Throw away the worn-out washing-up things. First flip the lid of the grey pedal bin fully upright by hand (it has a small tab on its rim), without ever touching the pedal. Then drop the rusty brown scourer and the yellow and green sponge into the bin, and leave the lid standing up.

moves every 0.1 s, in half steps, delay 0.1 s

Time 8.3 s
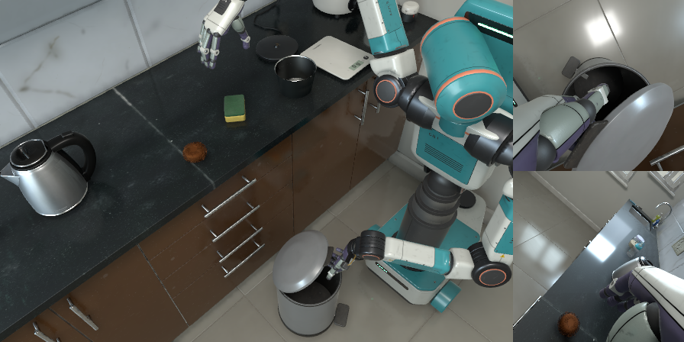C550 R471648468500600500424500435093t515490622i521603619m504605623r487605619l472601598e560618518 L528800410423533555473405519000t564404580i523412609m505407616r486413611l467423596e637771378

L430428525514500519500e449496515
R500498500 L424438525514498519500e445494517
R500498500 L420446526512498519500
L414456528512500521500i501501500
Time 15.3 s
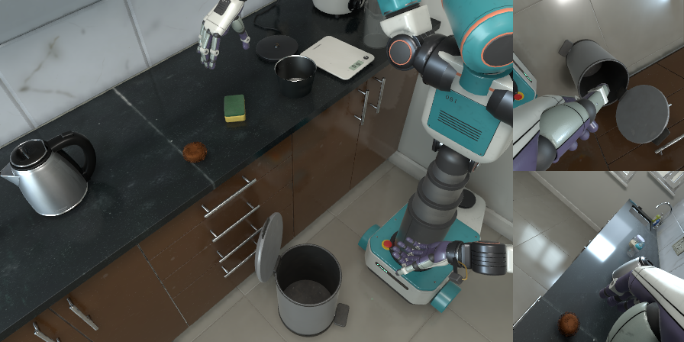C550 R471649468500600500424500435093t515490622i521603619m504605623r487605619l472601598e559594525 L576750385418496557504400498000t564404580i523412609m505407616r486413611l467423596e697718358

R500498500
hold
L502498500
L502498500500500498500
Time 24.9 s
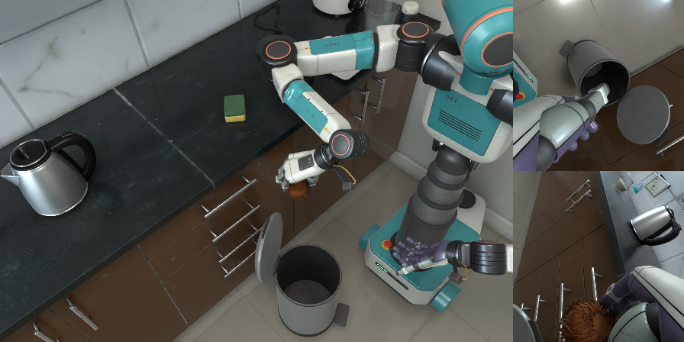C550 R513723413490595528401492490043t515515622i521575623m504572623r488567620l472569608e503666473 L576750385418497557503400498000t564404580i523412609m505407616r486413611l467423596e697718358

R558588474504510500500r500499500e513508406
R548594479504508500500e518508412
R537598485502506502500e522508418
R529604489502506500500t500507499e524526431
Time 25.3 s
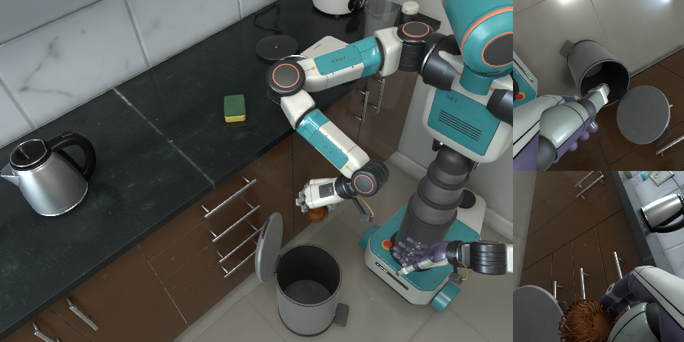C550 R524744409491594531400491497043t515515622i521575623m504572623r488567620l472569608e507668453 L576750385418497557503400498000t564404580i523412609m505407616r486413611l467423596e697718358

R520606494502506500500e524550452
R514606499e523564468
R508606501500502500500e522568480
R502608504500504500500e524576494
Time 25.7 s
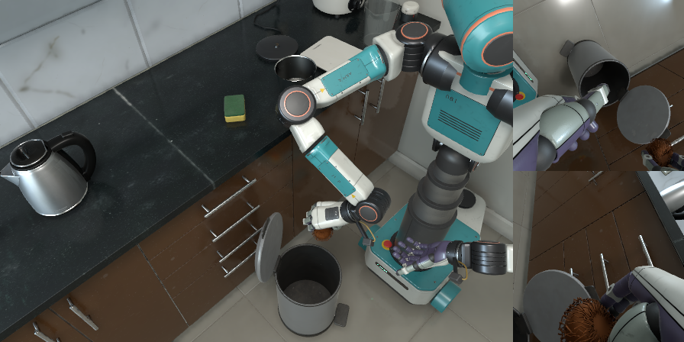C550 R527765408491594533400491499043t515515622i521575623m504572623r488567620l472569608e511677446 L576750385418497557503400498000t564404580i523412609m505407616r486413611l467423596e697718358

R497608506
R495608509
R493606509
R491606511500502502500e535562493
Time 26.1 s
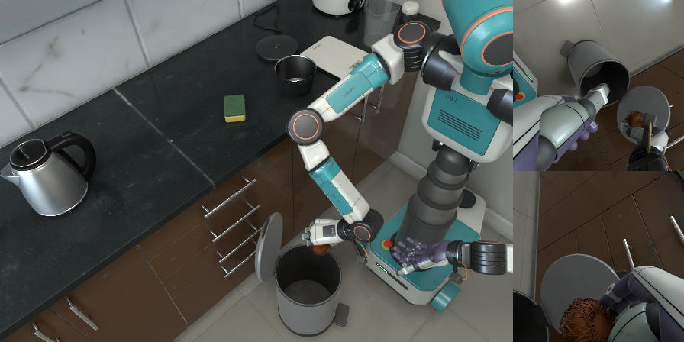C550 R526792409492594534400491501043t515515622i521575623m504572623r488567620l472569608e519697445 L576750385418497557503400498000t564404580i523412609m505407616r486413611l467423596e697718358

R493606509e542570498
R493608509l500499500e549578509
R493608511e558580515
R493606507498502500500e568584518
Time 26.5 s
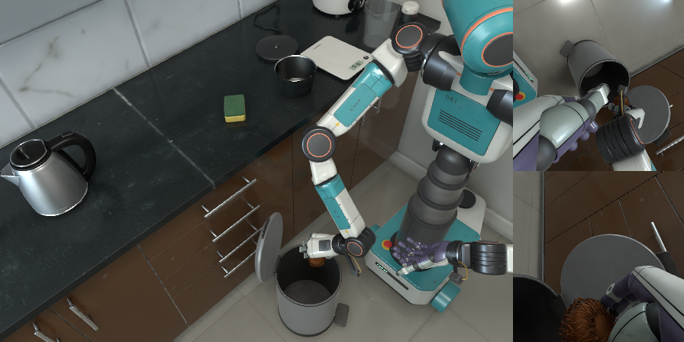C550 R524817411492593535400491502043t515516622i521575623m504572623r488567620l472568608e530714445 L576750385418497557503400498000t564404580i523412609m505407616r486413611l467423596e697718358

R493602509e577580511
R493596511500500500500e586564492
R495574507e581546482
R496550502498500502500e565532484
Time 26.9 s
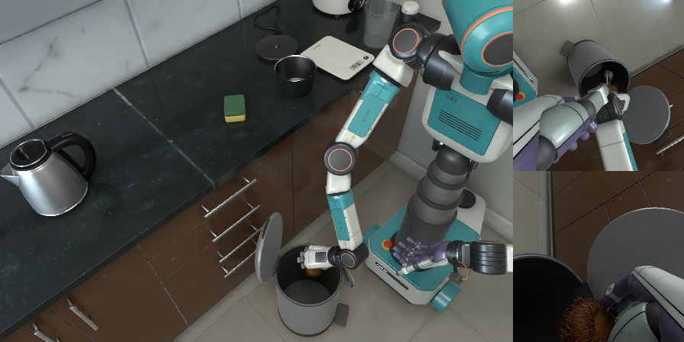C550 R523837413493593535400491503043t515516622i521575623m504572623r488567620l472568608e549728444 L576750385418497557503400498000t564404580i523412609m505407616r486413611l467423596e697718358

R496524500
R500506500
hold
hold
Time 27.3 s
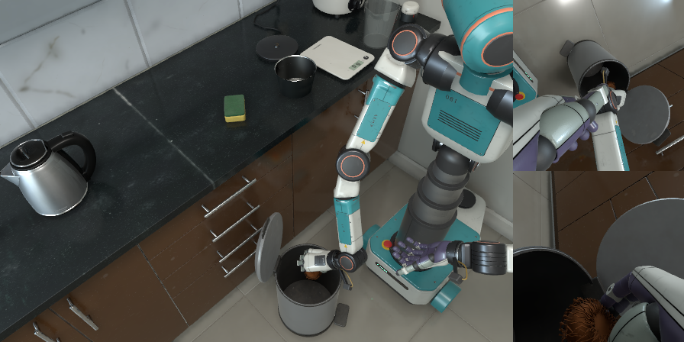C550 R523840413492593535401490503043t515516622i521575623m504572623r488567620l472568608e553730443 L576750385418497557503400498000t564404580i523412609m505407616r486413611l467423596e697718358

hold
R500498500t500501500i500501500m500504501r500507501l499507500
Rt500489501i500514500m500517502r500518502l499519497
Rt500480500i500523498m500524501r500525501l498525494
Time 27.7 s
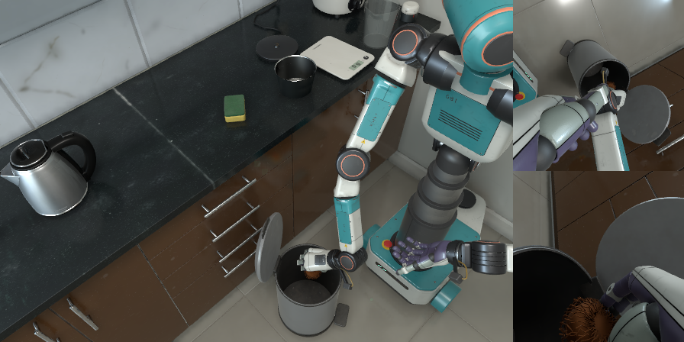C550 R523840414492593535401490504054t515512623i521581623m504579624r488574621l471577607e553730443 L576750385418497557503400498000t564404580i523412609m505407616r486413611l467423596e697718358

Rt500481499i500520497m500523499r500526499l500518495
Rt500487498i500513496m500514498r500518498l502509496
Rt500496500i500504499m500506499l501507497
Rm500501500
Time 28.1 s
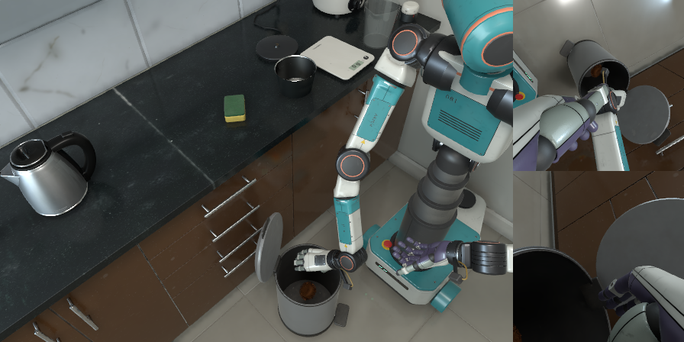C550 R522840413492593535401490503093t515492622i521601620m504601623r488601620l472596602e553730443 L576750385418497557503400498000t564404580i523412609m505407616r486413611l467423596e697718358

R500496500t500502500
R502478500
R504454498
R503428494
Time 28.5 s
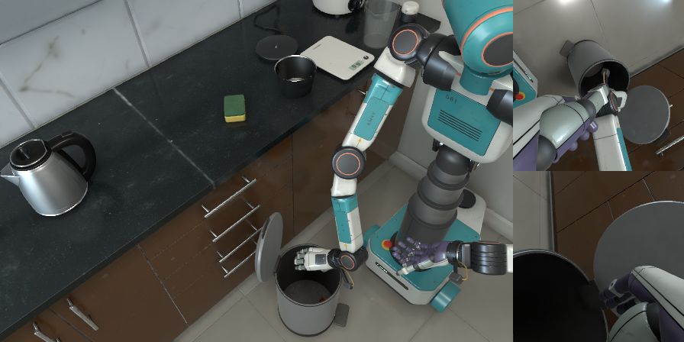C550 R523837413492593534401490503092t515494622i521600620m504601623r488601620l472599600e550729444 L576750385418497557503400498000t564404580i523412609m505407616r486413611l467423596e697718358

R505406493502502498500e417446520
R507396493e423440515
R507394491e433442514
R507392491e443446515
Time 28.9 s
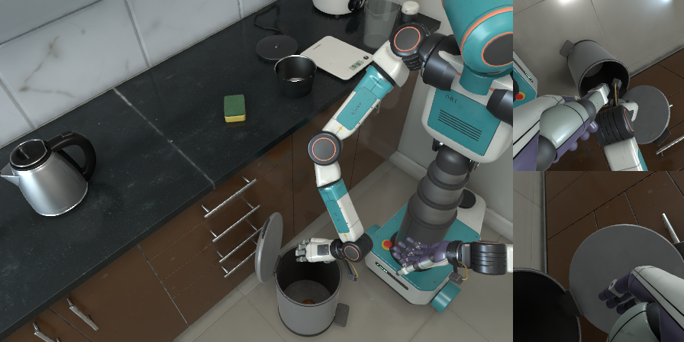C550 R524814411492594534401490504092t515494622i521600620m504601623r488601620l472599600e529715449 L576750385418497557503400498000t564404580i523412609m505407616r486413611l467423596e697718358

R507392491e451446513
R507392493502500498500e457446510
R507392493e463448508
R509392491e468450505
